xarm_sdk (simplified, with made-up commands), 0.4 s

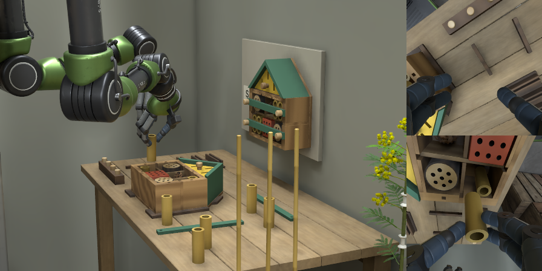R 418 134 157, -6 46 -89, -100 -8 2, 17, tips 0 -17 145, 12 17 147, -12 18 146. L 482 265 180, 0 0 -100, 74 67 0, 54, tips 0 36 145, 12 -35 147, -12 -35 147. Base. Camera -424 -1413 555, 53 82 -22, 84 -55 -1
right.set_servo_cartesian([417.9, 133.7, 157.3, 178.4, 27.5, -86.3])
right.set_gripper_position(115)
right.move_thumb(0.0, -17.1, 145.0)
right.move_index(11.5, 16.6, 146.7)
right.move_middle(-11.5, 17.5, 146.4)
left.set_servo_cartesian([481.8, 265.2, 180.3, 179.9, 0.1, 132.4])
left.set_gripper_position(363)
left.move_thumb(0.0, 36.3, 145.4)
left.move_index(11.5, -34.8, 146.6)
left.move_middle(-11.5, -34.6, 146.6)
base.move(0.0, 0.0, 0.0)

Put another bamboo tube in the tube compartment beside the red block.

right.set_servo_cartesian([420.7, 135.5, 148.9, 178.4, 27.9, -85.4])
right.set_gripper_position(15)
right.move_thumb(0.0, -8.8, 142.2)
right.move_index(11.5, 10.6, 144.3)
right.move_middle(-11.5, 11.6, 144.4)
left.set_servo_cartesian([481.6, 265.0, 180.4, 179.8, 0.1, 132.4])
left.set_gripper_position(365)
left.move_thumb(0.0, 36.3, 145.3)
left.move_index(11.5, -34.7, 146.7)
left.move_middle(-11.5, -34.7, 146.7)
base.move(0.0, -0.2, 0.0)
